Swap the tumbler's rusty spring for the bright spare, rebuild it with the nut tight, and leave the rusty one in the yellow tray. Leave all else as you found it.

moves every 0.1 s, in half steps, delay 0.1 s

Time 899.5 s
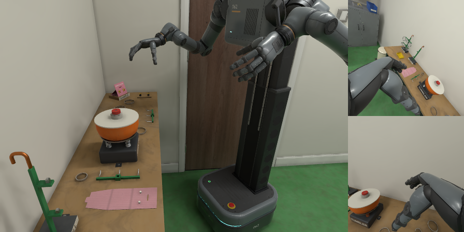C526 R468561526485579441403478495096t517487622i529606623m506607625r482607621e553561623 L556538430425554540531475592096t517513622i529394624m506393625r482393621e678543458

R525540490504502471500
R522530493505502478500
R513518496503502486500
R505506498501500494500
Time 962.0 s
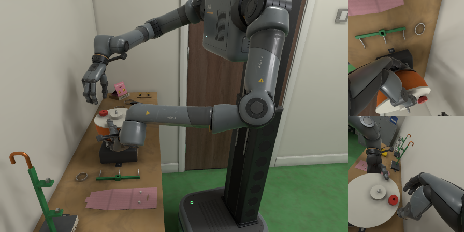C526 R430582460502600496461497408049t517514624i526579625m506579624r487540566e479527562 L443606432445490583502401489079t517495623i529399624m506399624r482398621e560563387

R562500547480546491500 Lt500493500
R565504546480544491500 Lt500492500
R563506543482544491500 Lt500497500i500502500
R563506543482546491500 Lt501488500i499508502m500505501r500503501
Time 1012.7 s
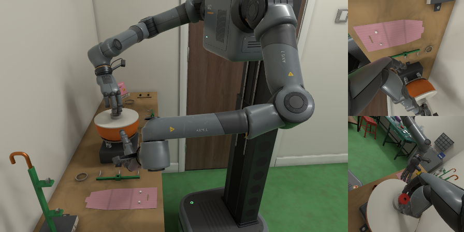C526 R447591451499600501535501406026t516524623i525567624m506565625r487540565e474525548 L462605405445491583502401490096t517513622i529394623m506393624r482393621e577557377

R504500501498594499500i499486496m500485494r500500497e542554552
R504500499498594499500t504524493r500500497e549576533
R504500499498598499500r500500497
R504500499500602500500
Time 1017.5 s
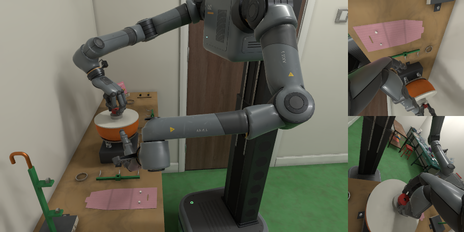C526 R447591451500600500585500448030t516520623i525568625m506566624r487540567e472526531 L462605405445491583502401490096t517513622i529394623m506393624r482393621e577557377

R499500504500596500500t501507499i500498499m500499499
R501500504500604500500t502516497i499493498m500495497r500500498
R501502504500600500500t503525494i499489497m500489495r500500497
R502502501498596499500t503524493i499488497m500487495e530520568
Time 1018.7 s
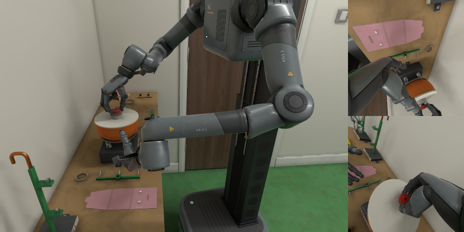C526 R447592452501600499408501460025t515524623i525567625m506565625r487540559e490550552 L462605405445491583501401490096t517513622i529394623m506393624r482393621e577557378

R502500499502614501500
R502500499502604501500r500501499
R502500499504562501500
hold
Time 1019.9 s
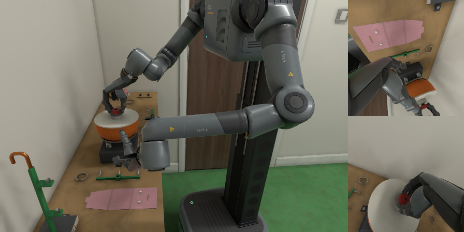C526 R447592452500600500402500518030t515522623i526569625m506568625r487542557e496558532 L462605405445491583502401490096t517513622i529394623m506393624r482393621e577557377

R502500501500388500500t501495500i501506500m500508499r500499504
R501500502500384500500t501497500m500508499r500499505e474446592
R501498502498384499500m500505500r500499505
R499498502498386499500t501500500m500501500r500499505
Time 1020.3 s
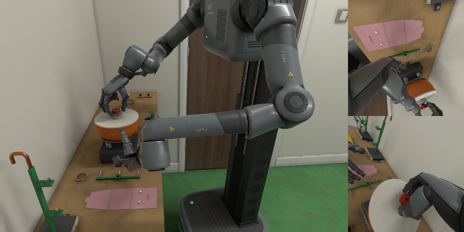C526 R447592452500600501421500439041t516518623i526574625m506576624r487541561e490549552 L462605405445491583502401490096t517513622i529394623m506393624r482393621e577557377

R498498499498394499500r500499504
R496498499498404499500m500499500r500500503
R496498501501408498500
R496498501501408498500
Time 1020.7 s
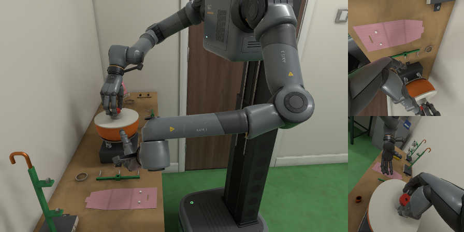C526 R447592452499600500485500401041t517518623i526575624m506576624r487540566e481533559 L462605405445491583502401490096t517513622i529394623m506393624r482393621e577557377

R498496499500406500500
R501496498500400500500
R501498498501394498500
R501498498501386498500
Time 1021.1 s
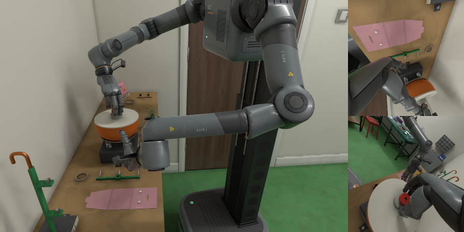C526 R447591452499600500554501416041t517518623i526575624m506575624r487540566e474526548 L462605405445491583502401490096t517513622i529394623m506393624r482393621e577557377

R501498498502388499500
R502496499502426499500
R504496499502470499500
hold
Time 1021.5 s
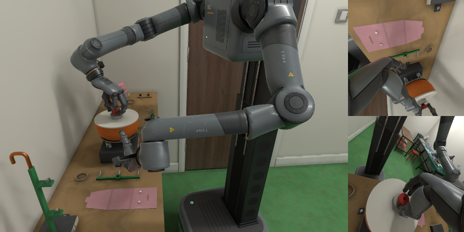C526 R447591451500600499594500465041t517518623i526575624m506575624r487540566e472525527 L462605404445491583501401490096t517513622i529394623m506393624r482393621e577557377

hold
R499500502
hold
Rt500504500i500496500m500495500
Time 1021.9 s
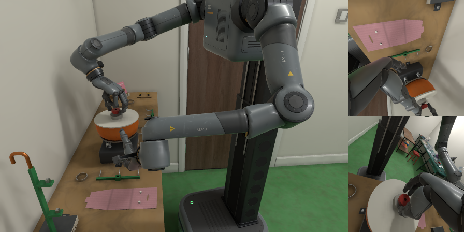C526 R447591452500600500594500466041t517518623i526575624m506575624r487540566e472525526 L462605405445491583501401490096t517513622i529394623m506393624r482393621e577557377

R500500500500502500500
Rt500504500i500496500m500495500
R499500502500502500500t500503500i500496500m500495500
R500500500500504500500t500503500i500496500m500495500
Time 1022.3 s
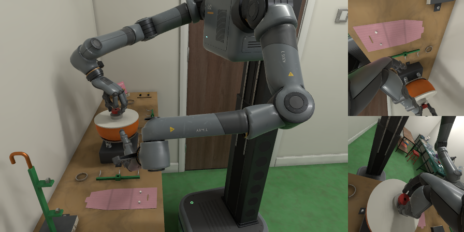C526 R447591451500600500594500465032t517522623i526571624m506570624r487540566e472525526 L462605405445491583502401490096t517513622i529394623m506393624r482393621e577557377

R500500500500508500500t500503500i500496500m500495500
R500500500500514500500t500499500i500501500m500498500
R500500500500528500500t501508499i500497499m500497499r500500499
R500500500500552500500t502518496i499492498m500493497r500500497
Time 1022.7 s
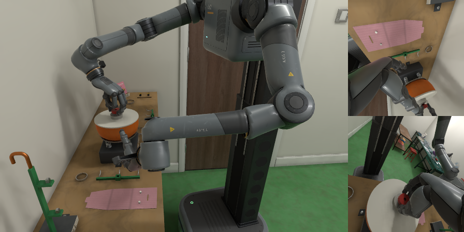C526 R447591451500600500590500457029t516522623i526569625m506566625r487540566e472525528 L462605405445491583502401490096t517513622i529394623m506393624r482393621e577557377

R499502502500584500500t503524493i499489497m500490495e508508589
R503502503498602499500t503525493i499488497m500490496r500500497
R503500503498606499500r500500497
R503502503498602499500t504523493
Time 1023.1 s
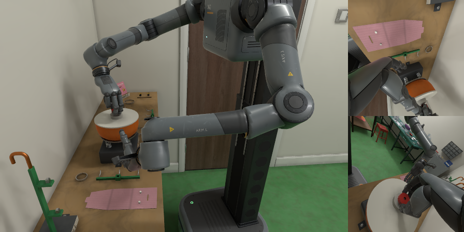C526 R446591451499600501548501412025t515525623i525568624m506565624r487540563e474527544 L462605405445491583501401490096t517513622i529394623m506393624r482393621e577557377

R506502500498596499500t505523493r500500497e531524564
R506500500498592499500e538546545
R507500498498594499500r500501497
R507502498500600500500
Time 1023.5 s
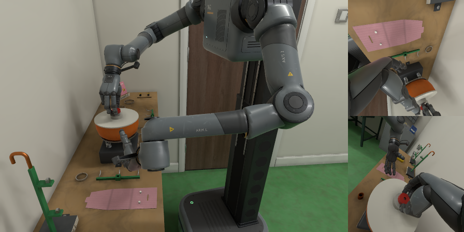C526 R446591452500600501479501402024t515526623i525568624m506565624r487541559e480532558 L462605405445491583501401490096t517513622i529394623m506393624r482393621e577557377

R507502498500606500500
R505502495500610500500t506523493i499487496r500501498
R505502495500614500500
R503502495500616500500
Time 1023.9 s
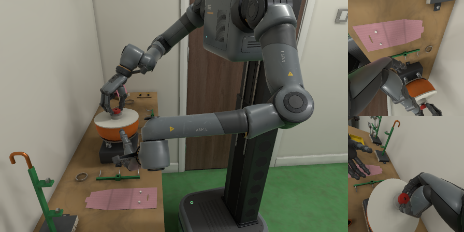C526 R447592452501600500416501446024t515526623i525568624m506565624r487542557e489547555 L462605405445491583501401490096t517513622i529394623m506393624r482393621e577557377

R502500494502614501500e525548397 L501500498
R502500494502616501500
R502500494501594502500
R502500494502550501500
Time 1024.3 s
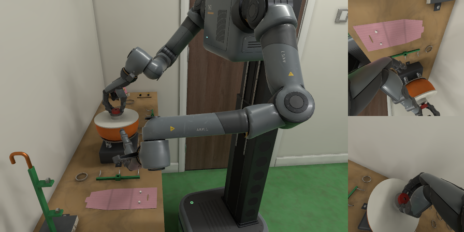C526 R447592452501600499403501526024t515525623i525568624m506565624r486542556e495558535 L463605405445491583502401490096t517513622i529394623m506393624r482393621e577557377

R500500494502514501500
hold
hold
R500500494500498500500t504513497i499493498m500495498
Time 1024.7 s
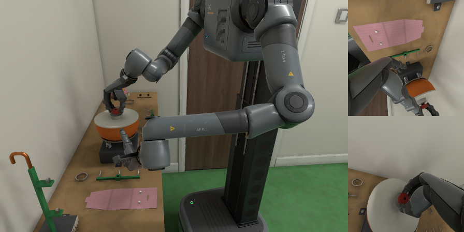C526 R447592452500600500408500538024t515525623i525568624m506565624r486542556e497559528 L463605405445491583502401490096t517513622i529394623m506393624r482393621e577557377

R500500494500494500500t500501500i500499500m500499500
R499500496500482500500t500499500i500501500m500501500e491492518
R499500496500462500500t500499500i500501500m500501500
R501502496500428500500t500499500i500502500m500502500
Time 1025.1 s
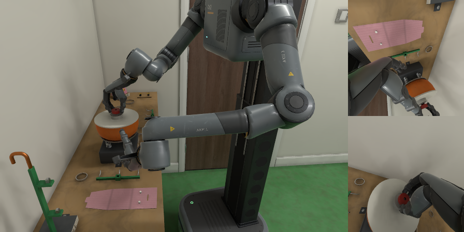C526 R447592452500600500404500529028t515523623i526569624m506566624r486542556e496559530 L462605405445491583502401490096t517513622i529394623m506393624r482393621e577557377

R501502496500400500500t500498500i500503500m500502500e477470595
R502500499500386500500t501494500i501506500m500507500r500499503
R502498501500382500500t501495500i500504500m500508499r500499505
R501498502500382500500t501497500m500506500r500500506
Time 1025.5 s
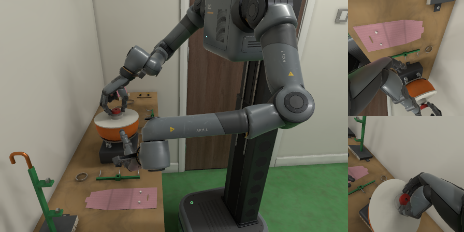C526 R447592451500600500409500458037t515520623i526574624m506572624r487542558e492553547 L462605405445491583502401490096t517513622i529394623m506393624r482393621e577557377

R500498500500382500500t501500500m500502500r500499506
R498498499498390499500r500499505
R498498501498400499500m500499500r500499504
R497500503498406499500
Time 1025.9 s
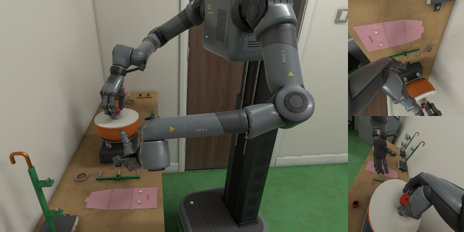C526 R447592452500600501470501405041t516518623i526575624m506576624r487540565e484538559 L462605405445491583502401490096t517513622i529394623m506393624r482393621e577557377

R496500501500406500500
R498498499500404500500
R501496498501396498500
R501496496501386498500
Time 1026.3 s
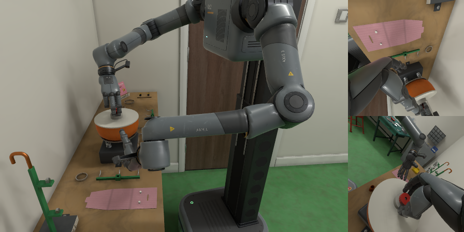C526 R447592452499600500539501408040t517518623i526575624m506575624r487540567e476527552 L462605405445491583502401490096t517513622i529394623m506393624r482393621e577557377

R501496496501382498500
R501496496501388498500
R502498499502430499500
R504498501502474499500
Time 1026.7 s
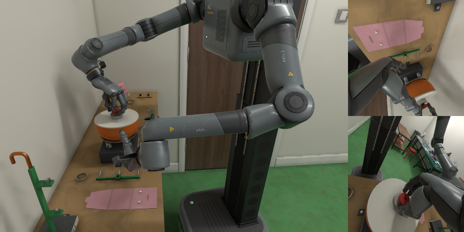C526 R447591451500600499593500464040t517518623i526575624m506575624r487540567e472526529 L462605405445491583501401490096t517513622i529394623m506393624r482393621e577557377

hold
R501498504500498500500
hold
hold
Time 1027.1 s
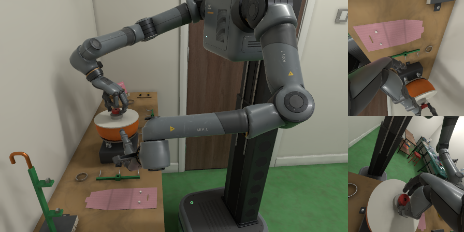C526 R447591452500600500595500469040t517518623i526575624m506575624r487540567e472525525 L462605405445491583502401490096t517513622i529394623m506393624r482393621e577557377

R501500498500502500500t500503500i500498500m500498500
R501500498t500505500i500496500m500496500
R499500502500502500500i500496500m500496500
R499500502500504500500t500504500i500496500m500496500
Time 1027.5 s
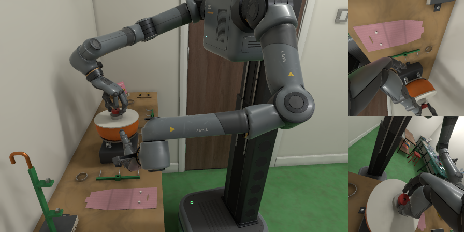C526 R447591451500600500595500468035t517521623i526572624m506573624r487540567e472525525 L462605405445491583502401490096t517513622i529394623m506393624r482393621e577557377

R500500500500506500500t500499500i500496500m500496500
R502500499500510500500i500496500m500496500
R502500499500522500500i500499500m500496500
R500500500500540500500i500501500m500496500e499502543
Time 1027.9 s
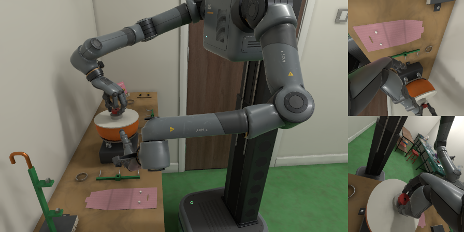C526 R447591451500600500592500462031t516521624i525568625m506568624r487540567e472525527 L462605405445491583502401490096t517513622i529394623m506393624r482393621e577557377

R499500502500572500500m500496500
R499502504500598500500m500496500
R501500504500606500500t501502500m500499500
R501500504498604499500t501512498i500495499m500496498r500500499e520498592
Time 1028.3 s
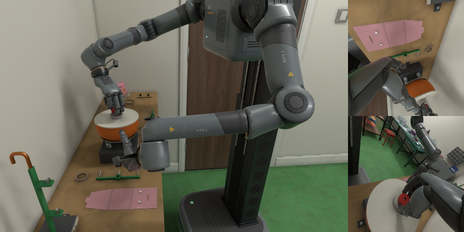C526 R447592451500600501557501418030t516520624i526569625m506565625r487540567e473527541 L462605405445491583501401490096t517513622i529394623m506393624r482393621e577557377

R501500502498598499500t502521495i499490498m500491496r500500497e526512575
R502500501498594499500t502525493i499487497m500486494e535538555
R502500499498594499500r500500497
R502500499499598502500t503524493i499488497m500485494r500500497
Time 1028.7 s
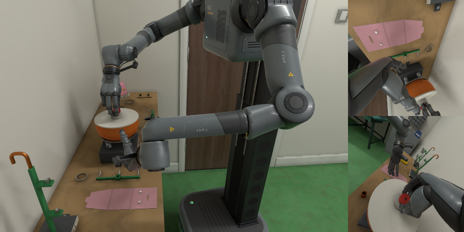C526 R447592452501600501488501401026t516525623i525567624m506566625r487540564e479531557 L462605405445491583501401490096t517513622i529394623m506393624r482393621e577557377

R502500501499600502500r500500497
R502500501499606502500t504524493r500500497
R500500500500614500500
R500500500502616501500r500501497
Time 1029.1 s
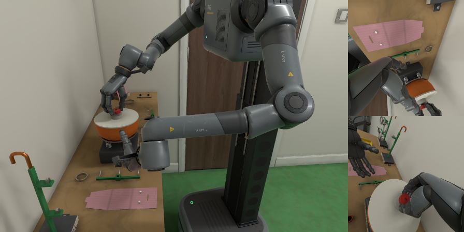C526 R447592452501600500423500436025t516525623i525567625m506566625r487540560e488545557 L462605405445491583501401490096t517513622i529394623m506393624r482393621e577557377

R502500501502618501500
R502500501502616501500e524540393
R502500501502610501500r500501499
R502498499504574501500
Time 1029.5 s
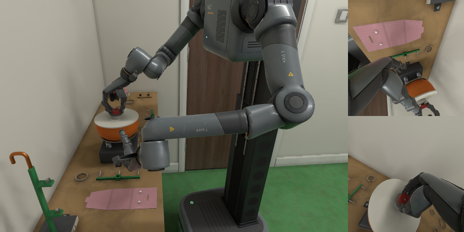C526 R447592452501600499401501516025t517525623i525567625m506566625r487541558e494557538 L462605405445491583501401490096t517513622i529394623m506393624r482393621e577557377

hold
R502498501502506501500
hold
Rt502518495i499491497m500488495r500501499
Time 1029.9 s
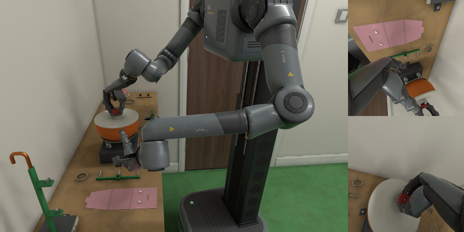C526 R447592452500600500408500538025t517525623i525567625m506566625r487542557e497559528 L462605405445491583501401490096t517513622i529394623m506393624r482393621e577557377

Rt501514497i499492498m500491497
R502498499500498500500t501506499i500497499m500496499
R502498499500494500500t500499500i500501500m500501500r500499501
R502500499500482500500i500501500
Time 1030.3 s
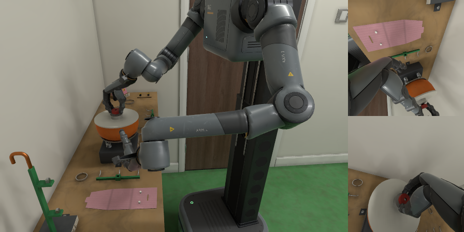C526 R447592452500600500407500538027t517524623i525568625m506566625r486543556e497559528 L462605405445491583501401490096t517513622i529394623m506393624r482393621e577557377

R502500499500466500500t500498500i500501500m500501500
R502500501500438500500t500498500i500502500m500501500e483484566
R500500500500410500500t500495500i500505500m500505499r500500501
R500500500500394500500i501506500m500508499r500499505
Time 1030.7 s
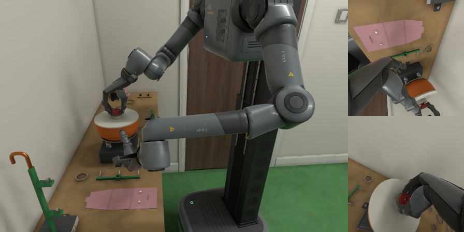C526 R447592452500600501400500503032t517522623i526570625m506570626r487542557e495557536 L462605405445491583502401490096t517513622i529394623m506393624r482393621e577557377

R501500502498392499500i500504500r500499505e476454591
R501498502498392499500m500503500r500499506
R500498500498394499500r500499505
R498500499498398499500m500499500
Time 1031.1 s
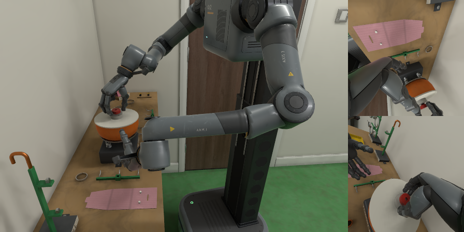C526 R447592452500600501429501430041t517518623i526575625m506576625r487541564e489548554 L462605405445491583502401490096t517513622i529394623m506393624r482393621e577557377

R498500501498402499500
R496498501500404500500
R496498501501406498500
R496498501501406498500
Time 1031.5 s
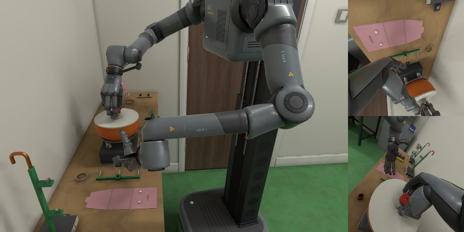C526 R447592452499600501494501400041t517518623i526575625m506576625r487540566e480532558 L462605405445491583502401490096t517513622i529394623m506393624r482393621e577557377

R499498498501402498500
R501496498501398498500
R502496499501394498500
R502498499501392498500
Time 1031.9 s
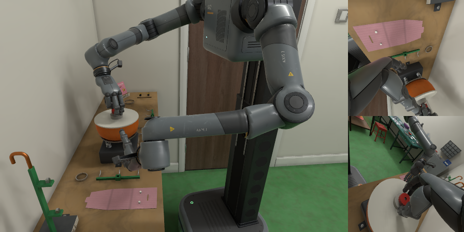C526 R447592452499600500563501422041t517518623i526575625m506575625r487540566e474527545 L462605405445491583501401490096t517513622i529394623m506393624r482393621e577557377

R501498496501390498500
R502498499502408499500
R502498499502448499500
hold
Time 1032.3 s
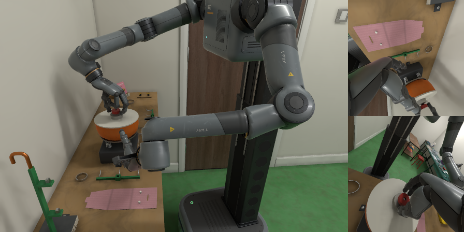C526 R447591451500600499598500481041t517518623i526575625m506575625r487540566e472525523 L462605405445491583501401490096t517513622i529394623m506393624r482393621e577557377

R501500504
hold
Rt500504500i500495500m500495500
Rt500505500
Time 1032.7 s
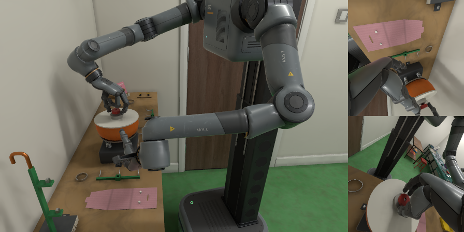C526 R447591452500600500599500484041t517518623i526575625m506575625r487540566e473524520 L462605405445491583502401490096t517513622i529394623m506393624r482393621e577557377

R501500498500502500500i500495500m500495500
Rt500504500i499495500m500495500
R501500502500504500500t500499500i499495500m500495500
R502500501500506500500i499494500m500495500
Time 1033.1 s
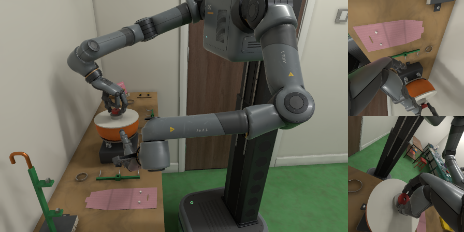C526 R447591451500600500598500482030t517522624i525569625m506568625r487540566e473525520 L462605405445491583502401490096t517513622i529394623m506393624r482393621e577557377

R500500500500514500500i500500499m500495500
R500500500500528500500m500495500e496500530
R498500501500548500500t500503499i500497499m500499499
R498500501500576500500t501513498i499491499m500495498r500500499
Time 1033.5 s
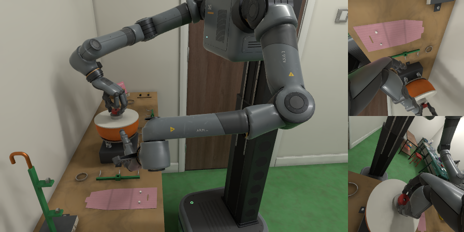C526 R447591451500600500594500467029t517520624i525568624m506564625r487540566e472525524 L463605405445491583502401490096t517513622i529394623m506393624r482393621e577557377

R499500504500596500500t502523494i499487497m500490495r500500497
R499500504498604499500t503526493i499485496m500487495e513506609
R501500504500606500500r500500497
R501500502500602500500t505525493i499485496m500487495r500500497
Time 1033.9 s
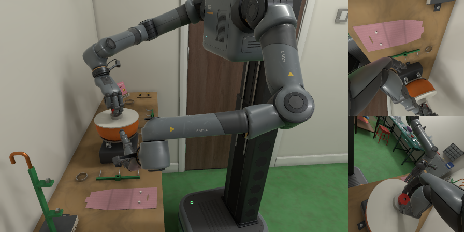C526 R447592451500600501551501414025t515524623i525566625m506564625r487540564e474527543 L462605405445491583502401490096t517513622i529394623m506393624r482393621e577557377

R503502503498598499500i499484495r500500497e534528569
R505502503498596499500r500500497
R506500502498594499500e544560530
R506500502500598500500r500501497
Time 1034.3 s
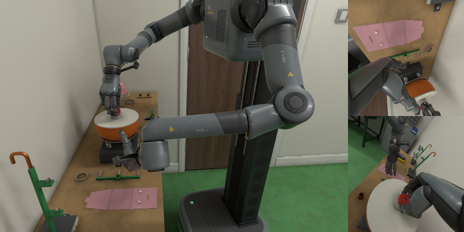C526 R446592451500600501481501402025t515524623i525566625m506564625r487540560e479531557 L462605405445491583501401490096t517513622i529394623m506393624r482393621e577557377

R506500500500604500500
R506500500499606502500
R506500500499606502500t506525492r500501499
R506500500500608500500e528558425
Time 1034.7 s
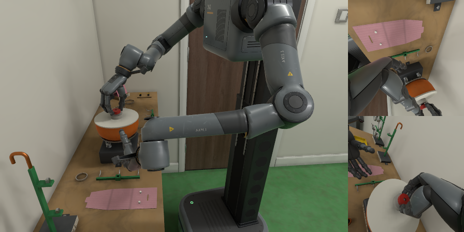C526 R446592452500600500419500441025t515524623i525566625m506564625r487541557e489547555 L462605405445491583501401490096t517513622i529394623m506393624r482393621e577557377

R505500497500608500500
R505500497502608501500
R505500495502604499500e522526392
R506500493502570501500
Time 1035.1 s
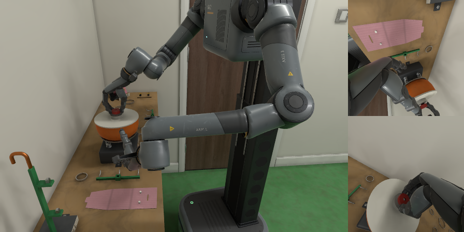C526 R447592452500600499401500517025t516524623i525566625m506563625r487542557e495557538 L462605405445491583502401490096t517513622i529394623m506393624r482393621e577557377

R504500493502528501500 L501500498
hold
hold
Rt505521495i499486496m500490496r500501500
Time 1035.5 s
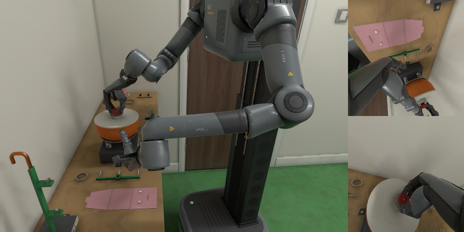C526 R447592452500600500408500538025t516524623i525566625m506564625r487542557e497559528 L462605405445491583502401490096t517513622i529394623m506393624r482393621e577557377

R504500493500494500500t502509498i499494498m500496498
R503500495500480500500t500499500i500501500m500501500r500499500
R503500495500464500500i500501500r500499500
R502500494501432498500t500498500i500501500m500501500 L500500500
